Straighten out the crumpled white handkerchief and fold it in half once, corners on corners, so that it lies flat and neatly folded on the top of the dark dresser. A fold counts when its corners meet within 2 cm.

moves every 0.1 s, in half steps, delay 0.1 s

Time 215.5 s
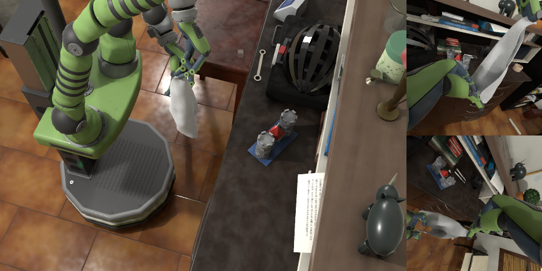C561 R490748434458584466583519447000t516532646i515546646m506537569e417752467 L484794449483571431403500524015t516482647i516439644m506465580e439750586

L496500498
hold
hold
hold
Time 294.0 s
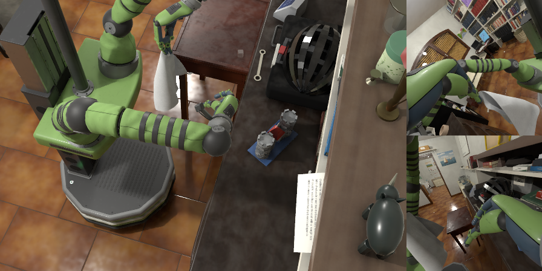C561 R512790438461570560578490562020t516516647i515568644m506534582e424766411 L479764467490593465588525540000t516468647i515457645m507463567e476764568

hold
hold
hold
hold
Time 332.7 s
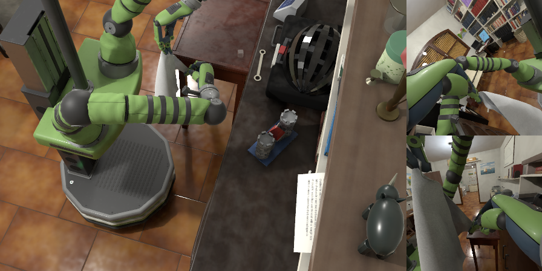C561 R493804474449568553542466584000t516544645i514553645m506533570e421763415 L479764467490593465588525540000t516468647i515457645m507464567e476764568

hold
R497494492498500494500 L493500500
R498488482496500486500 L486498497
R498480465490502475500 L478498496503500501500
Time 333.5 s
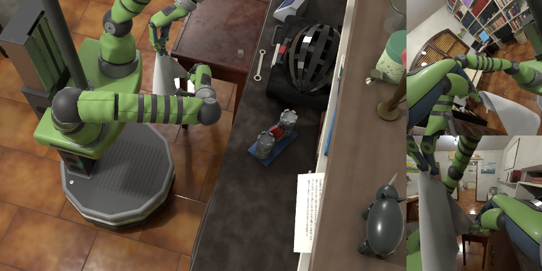C561 R494801466462579548536465586000t516544645i514553645m506533570e415761415 L475764465489594467588525541000t516468647i515457645m507464567e475764567

R500462442484504455500 L471502493507500503500
R498460443484504458500 L476502492507500503500
R498458443484502458500 L482504495506500506500
R498456446484502458500 L486506497506500506500
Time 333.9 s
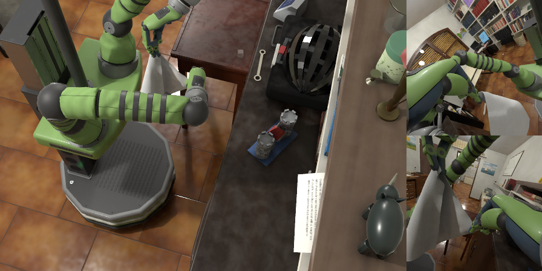C561 R495795455486590541529464589000t516544645i514553645m506533570e405758417 L470764464487595470587525542000t516468647i515457645m507464567e474763565

R497454449483502456500 L487508499505500504500
R496452452483504456500 L487508499507500503500
R496448455484504455500 L492510498507500503500
R495448460485504457500 L497514499507500503500
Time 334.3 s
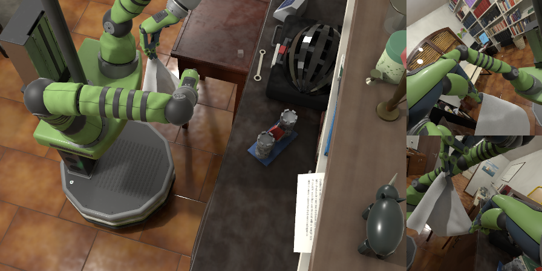C561 R497788445511594531522467592000t516544645i514553645m506533570e397755419 L468765463485595474587526543000t516468647i515457645m507464567e474763564

R494450463484502458500 L504516499507500503500
R494450470484502458500 L510518501507500503500
R494450473483502456500 L512520499505500504500
R493448476484504455500 L513522498505500504500
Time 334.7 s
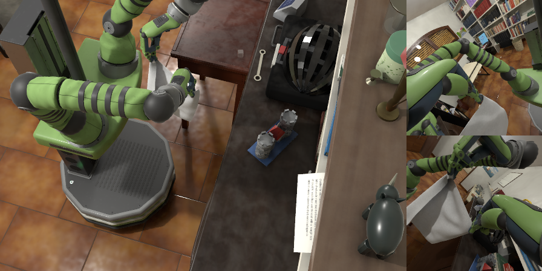C561 R497779438535591522515471595000t516544645i514553645m506533570e388753422 L468768463483596478586525544000t516468647i515457645m507464567e475764562

R493448476484504455500 L514522496505500504500
R492452481484504458500 L515524490507500503500
R493458486484504458500 L518528483507500503500
R492462491484504458500 L518534476508500504500
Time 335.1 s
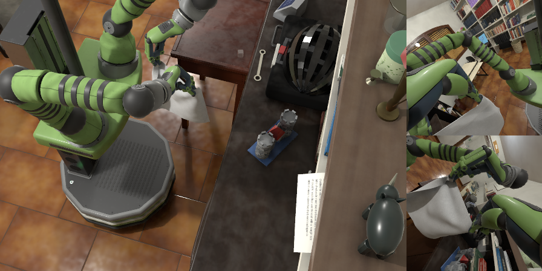C561 R498770433558580513510477597000t516544645i514553645m506533570e379752427 L471772462481596481586526545000t516468647i515457645m507464567e478766560

R491464494484504455500 L519536471508500504500
R491466497485502457500 L518536469
R492468498485502460500 L518536469506500501500
R493472500487502466500i506467482 L515530476504500502500
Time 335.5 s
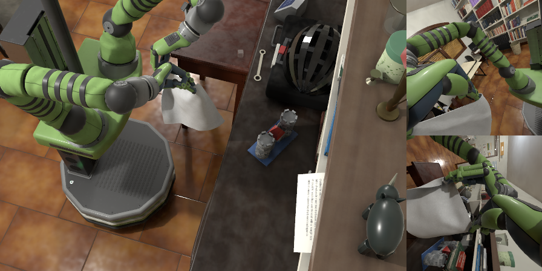C561 R498763430577563504508484598000t516544645i514553645m506533570e369752432 L474779457478597485585526546000t516468647i515457645m507464567e481770554

R496478501490502475500 L509522482
R496488501494502484500 L503510491501500502500
R497494502
hold
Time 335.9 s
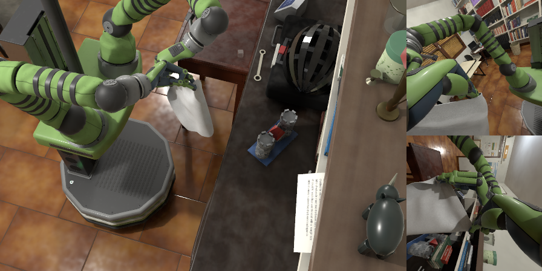C561 R498758430587550500507489599000t516544645i514553645m506533570e364752434 L476783453477597487585526546000t516468647i515457645m507464567e483772550

hold
hold
hold
hold
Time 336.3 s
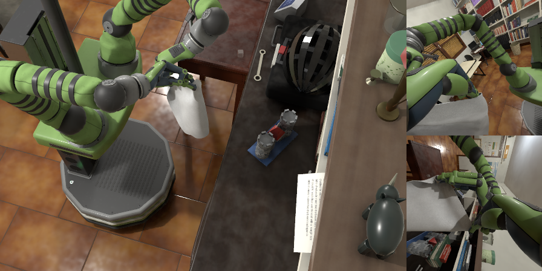C561 R498758430587549499507490599000t516544645i514553645m506533570e363753434 L476783453477597488585526547000t516468647i515457645m507464567e483772550

L499498506
hold
hold
hold
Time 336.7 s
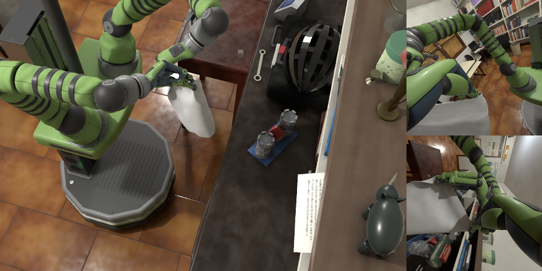C561 R498758430587549499507490599000t516544645i514553645m506533570e363753434 L477783453477597488585526547000t516468647i515457645m507464567e483772550

hold
hold
hold
hold
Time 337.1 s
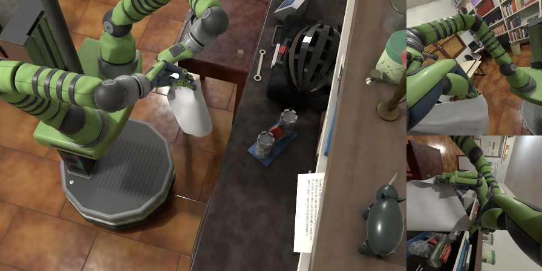C561 R498758430587549499507490599000t516544645i514553645m506533570e363753434 L477783453477597488585526547000t516468647i515457645m507464567e483772550

hold
hold
hold
hold
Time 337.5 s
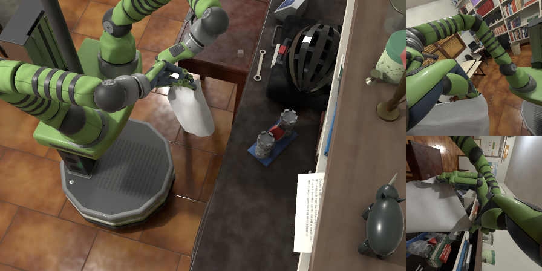C561 R498758430587549499507490599000t516544645i514553645m506533570e363753434 L477783453477597488585526547000t516468647i515457645m507464567e483772550

Lt500475497i505525485m500501501
Lt499494500i502504494m500500502
Lt499511500i500484499m500504509
Lt498516499i499480500m500502508
